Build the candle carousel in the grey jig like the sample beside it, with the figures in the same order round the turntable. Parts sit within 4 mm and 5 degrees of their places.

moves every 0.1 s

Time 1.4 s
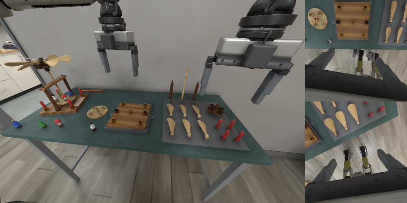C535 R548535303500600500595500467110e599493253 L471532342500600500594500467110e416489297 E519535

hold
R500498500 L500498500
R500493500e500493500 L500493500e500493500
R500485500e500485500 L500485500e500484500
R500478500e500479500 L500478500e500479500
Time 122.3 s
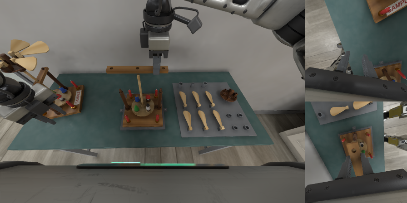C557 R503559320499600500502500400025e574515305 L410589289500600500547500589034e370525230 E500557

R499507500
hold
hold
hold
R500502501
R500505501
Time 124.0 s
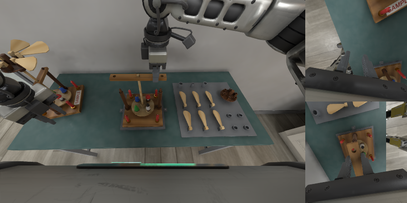C557 R503569320499600499503499400025e574520306 L410589289500600500546500589034e370525230 E500557

R500531499
R500527499
R500519500501501500500
R500514500
R500512500500500500500
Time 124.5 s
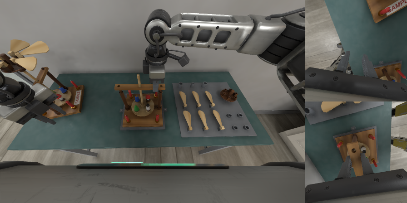C557 R503582320499600500502500400025e574527306 L410589289500600500546500589034e370525230 E500557

R500513500
R499512500
R499510500
R500506500
hold
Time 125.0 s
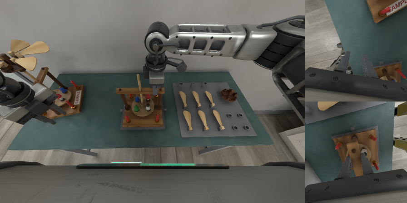C557 R503587320499600499502499400025e574530306 L410589289500600500546500589034e370525230 E500557

hold
R500501500500500500515
hold
hold
hold
R500496500
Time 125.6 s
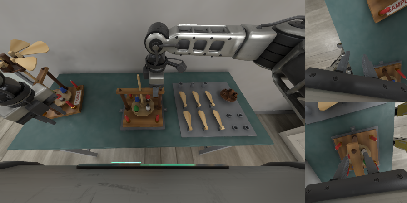C557 R503587320499600500502500400040e574530305 L410589289500600500546500589034e370525230 E500557

R500489500
R503485501500500500496
R509486502
R521489503
R535492505
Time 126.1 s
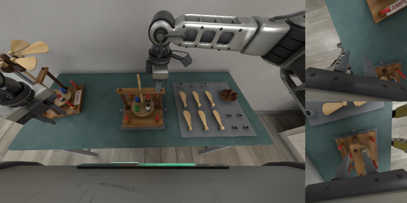C557 R507581321499600500502500400036e578527304 L410589289500600500547500589034e370525230 E500557

R545495506
R550498507500501500500
R552502507
R552505508
R552508508
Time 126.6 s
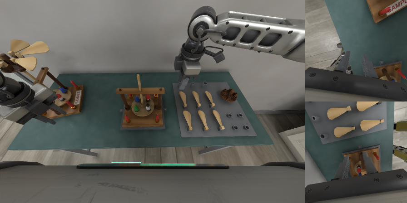C557 R533581325499600500501500400036e599527294 L410589289500600500546500589034e370525230 E500557

R551510508
R551511508
R551513508500501499500e525501474
R550515508e522500475
R550515508
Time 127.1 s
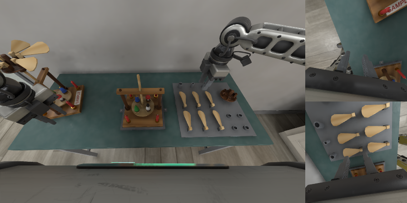C557 R560588329499600500501500400036e614528280 L410589289500600500546500589034e370525230 E500557

R550516508
R550516509
R549516509
R549515509
R549516509
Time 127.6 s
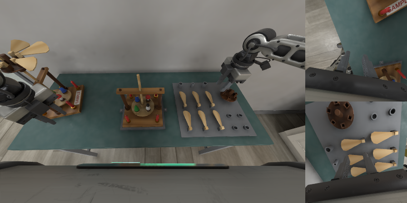C557 R587596333499600499501499400036e620530270 L410589289500600500547500589034e370525230 E500557

R550516510501501499500
R547514511
R542512511
R533511509
R524511507
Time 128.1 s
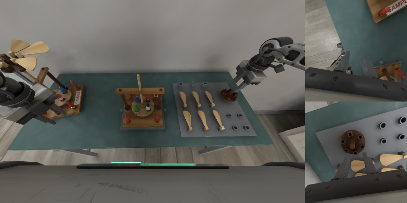C557 R610603338500600500500500400036e621533269 L410589289500600500546500589034e370525230 E500557

R514511505
R506512502
R502509500
hold
hold
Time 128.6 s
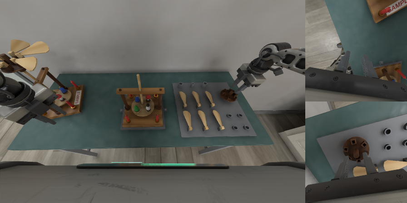C557 R614608339500600500500500400036e620534270 L410589289500600500546500589034e370525230 E500557

hold
R500504500
R500509500
R499515500
R499517501e497503504
R500515500
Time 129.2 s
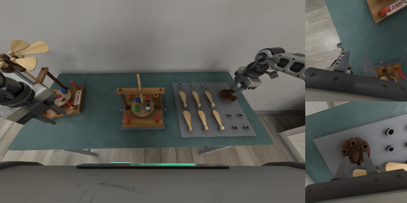C557 R614613339500600500500500400036e619536271 L410589289500600500547500589034e370525230 E500557

R500509500500501500500
R500504500
hold
hold
R500500500500500500464
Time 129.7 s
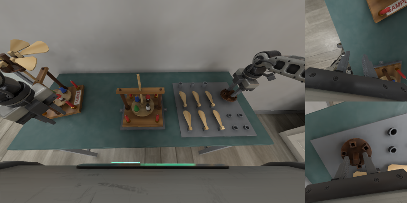C557 R614616339500600500499500400036e619536272 L410589289500600500547500589034e370525230 E500557

hold
hold
hold
R500499500
R500493500
R499484500
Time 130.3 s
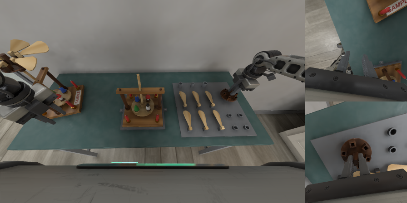C557 R614615339500600500499500400015e619536271 L410589289500600500546500589034e370525230 E500557

R492477499
R482475497
R465474495
R456474493
R452475492
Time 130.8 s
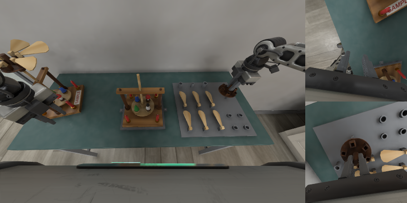C557 R601602338500600501499501400015e621532269 L410589289500600500546500589034e370525230 E500557

R451475492
R450475492
R450475492e492491514
R450475492
R450475492
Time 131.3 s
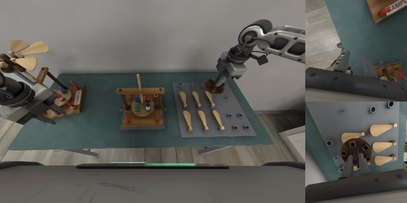C557 R575589333500600500499500400015e617528275 L410589289500600500547500589034e370525230 E500557

R450475492
R451475493
R451475493500499501500
R450475492
R450475492e474486524
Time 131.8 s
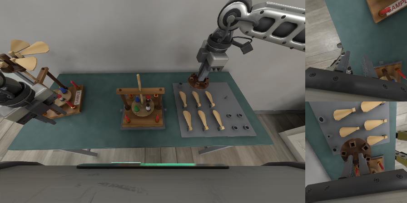C557 R549575329500600500500500400015e607524287 L410589289500600500546500589034e370525230 E500557

R450475492
R451475492
R451475493
R451475493
R450475492
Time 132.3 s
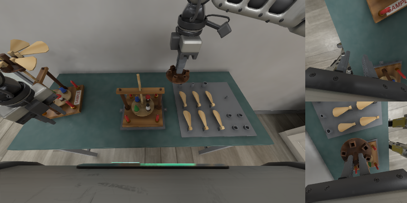C557 R522562325500600500500500400015e589516299 L410589289500600500546500589034e370525230 E500557

R450475492
R450476492
R452476492
R454477493
R461482494
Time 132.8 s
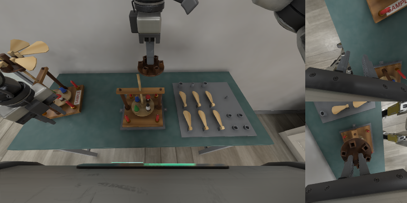C557 R496549321500600500500500400015e565508305 L410589289500600500546500589034e370525230 E500557

R470489495
R482499497
R492506499
R498507500
hold
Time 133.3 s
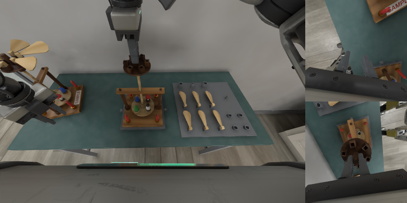C557 R487548320500600500500500400015e557507306 L410589289500600500547500589034e370525230 E500557

hold
hold
R501502501500501501500
R501505501
R500507500499501501500
R499506500
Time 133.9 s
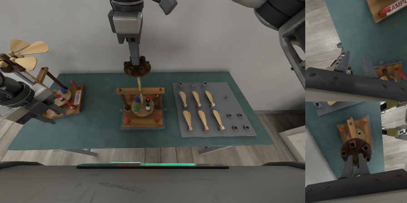C557 R487550320498600500499500400015e558508306 L410589289500600500546500589034e370525230 E500557

R500505500
R500504500
R500503500
hold
hold
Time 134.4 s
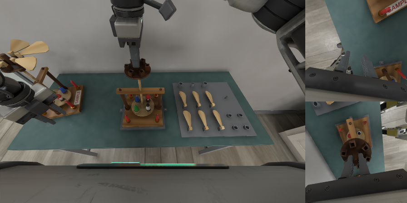C557 R487552320498600499498499400015e558509306 L410589289500600500546500589034e370525230 E500557

hold
R500505500
R500510500
R500512500
R500510500
R500506500
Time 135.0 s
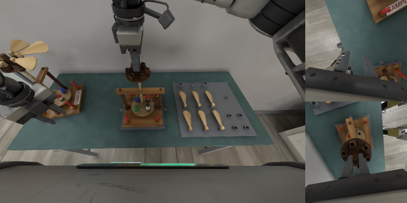C557 R487556320498600499498499400015e558511307 L410589289500600500546500589034e370525230 E500557

hold
hold
R500501500500500500514
hold
hold
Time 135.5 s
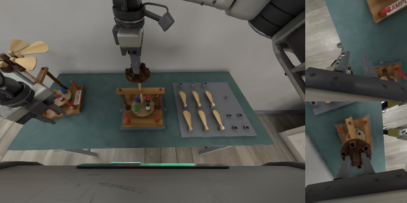C557 R487556320498600500498500400029e558512307 L410589289500600500546500589034e370525230 E500557

hold
R500495500
R501488500
R502484499500501500500
R505486498500503500500
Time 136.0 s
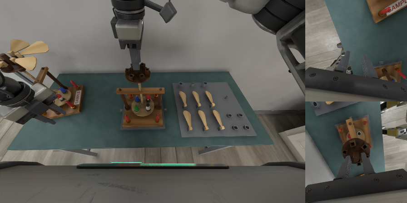C557 R488552320498600500497500400029e558510306 L410589289500600500546500589034e370525230 E500557

R513493495500507500500
R524502490500512500500
R532510486500516500500e534500496
R535514484500518499500
R535516484499519499500
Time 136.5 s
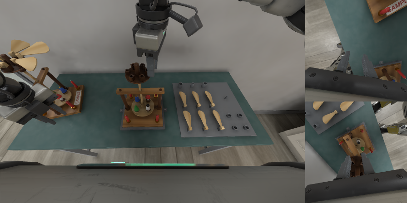C557 R502555313499600501472500404029e572509304 L410589289500600500546500589034e370525230 E500557

R534518484499519500500
R533520484499519500500
R532522483499519499500
R531524484500519499500
R529526485500519500500
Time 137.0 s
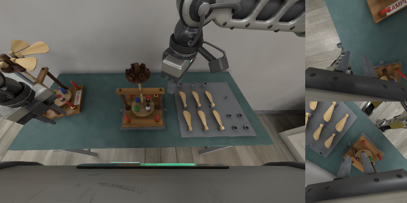C557 R519567305499600500440500420029e590515299 L410589289500600500547500589034e370525230 E500557

R527529485499519500500
R525531486499519499500
R524533487500519499500
R522534488500519500500
R521535489500519500500
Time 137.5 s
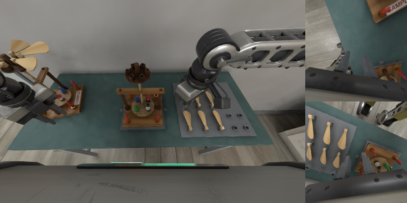C557 R532584298499600500416499446029e603523291 L410589289500600500546500589034e370525230 E500557

R520535490500519500500
R520536490500519499500
R520536490500519499500e515515484
R519537491500519500500e513513484
R518537491500519500500e512517483
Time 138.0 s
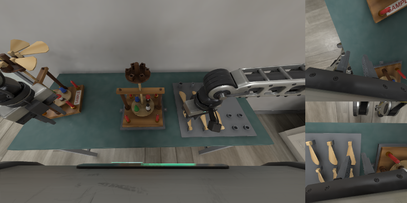C557 R542603292500600500402500478029e612532282 L410589289500600500546500589034e370525230 E500557

R516536492500518500500e510517484
R514534493500515500500
R510528496500510500500
R505520498500505500500
R501511499
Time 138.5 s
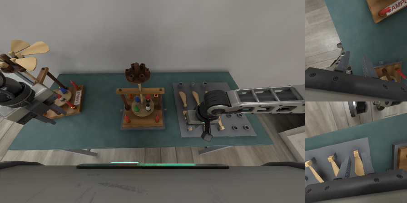C557 R548618290500600500400500498029e615540276 L410589289500600500546500589034e370525230 E500557

hold
hold
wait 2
R499507500
R499514501
R500516501
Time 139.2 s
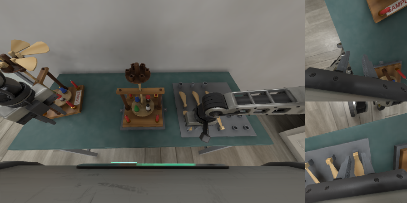C557 R547622290500600500400500498029e614542277 L410589289500600500546500589034e370525230 E500557

R500512500500501499500
R500507499
hold
hold
R500500500500500500471
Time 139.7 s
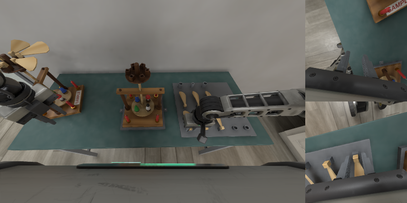C557 R547625290501600500400501499029e613544277 L410589289500600500547500589034e370525230 E500557

hold
hold
hold
R500499500
R500492500
R499482501
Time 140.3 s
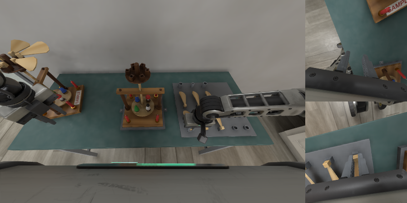C557 R547624290500600500400500499012e613543277 L410589289500600500546500589034e370525230 E500557

R496468503500502500500e503484503
R493456505501504500500e501479506
R490449507500506500500
R486448509500507500500
R483448511500508500500
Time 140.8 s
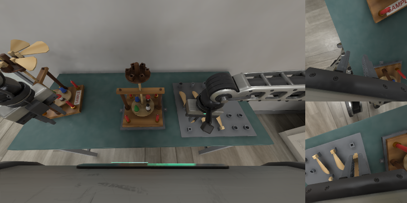C557 R543601293500600501400500507012e613533280 L410589289500600500546500589034e370525230 E500557

R481449513500508499500
R478451515500508499500
R475453516501508500500e476475522
R472456518501508500500e472474523
R470458520500508500500e469476522
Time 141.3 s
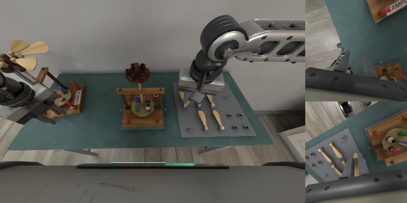C557 R531575301501600502402501521012e602521292 L410589289500600500547500589034e370525230 E500557

R466462522500508500500e467478521
R464465524501507500500
R462468526501507500500
R460471527501508501500
R459473527501508501500
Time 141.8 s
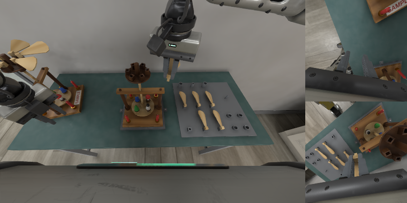C557 R512557314501600502406501535012e582510302 L410589289500600500546500589034e370525230 E500557

R459475527501507500500
R460478526501507500500
R462483525501507500500
R469489521501505500500
R477495516502504501500
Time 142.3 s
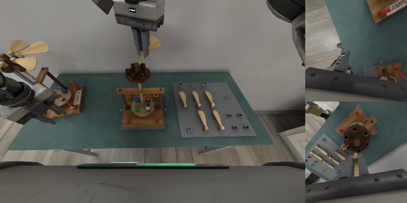C557 R491546327502600502411501546012e558504305 L410589289500600500546500589034e370525230 E500557

R488501510
R495506505
R499506502500500500500
hold
hold
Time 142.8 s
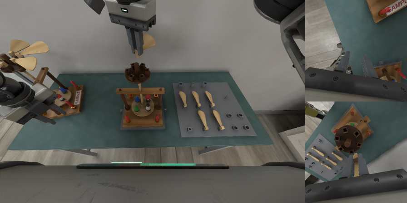C557 R488548329502600503412500548012e555505305 L410589289500600500547500589034e370525230 E500557

hold
R504504498
R507507496500500499500
R508508496
R507507496
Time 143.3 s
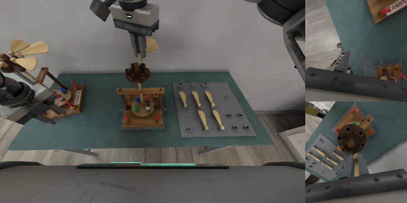C557 R491550328502600504412500548012e557506305 L410589289500600500546500589034e370525230 E500557

R504506498500501499500
R501506499
R500509500
R500512500
R500512500
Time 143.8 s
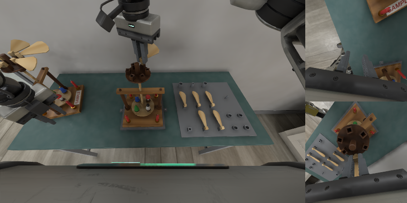C557 R491555328503600503413501549012e558508306 L410589289500600500546500589034e370525230 E500557

R500510500
R500506500
hold
hold
R500500500500500500510
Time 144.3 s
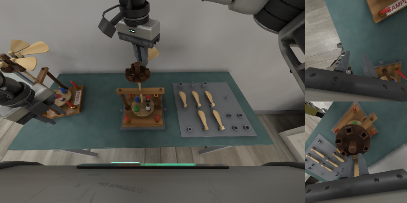C557 R491557328503600504413501549012e559509306 L410589289500600500546500589034e370525230 E500557

R500500500500500500509
hold
hold
R500496500
R500489500
